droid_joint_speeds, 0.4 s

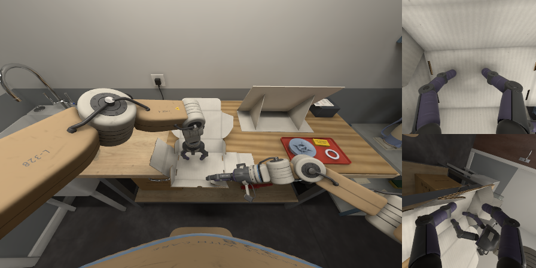R joints 28 41 -52 111 -45 -5 19, 316 -50 79, 11 85 -52, -30 53 80, 49, tips 0 -33 146, 0 33 146. L joints 87 -14 -118 55 -63 7 -109, 439 30 33, 10 0 -99, -2 -100 0, 49, tips 0 33 146, 0 -33 147. Torso joints 627. Base. Head 0 48. Camera 94 -2 594, 67 0 -75, 0 -100 0

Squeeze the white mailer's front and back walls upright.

[0.20, 0.26, 0.15, -0.16, -0.19, 0.44, 0.04, 0.61, 0.000, 0.000, 0.000, 0.000, 0.000, 0.000, 0.00, 0.00, 0.00, 0.00, 0.00, 0.00, 0.00, 0.59, 0.000, 0.000, 0.000, 0.000, 0.000, 0.000, 0.000, 0.000, 0.000, 0.000, 0.00, 0.00]
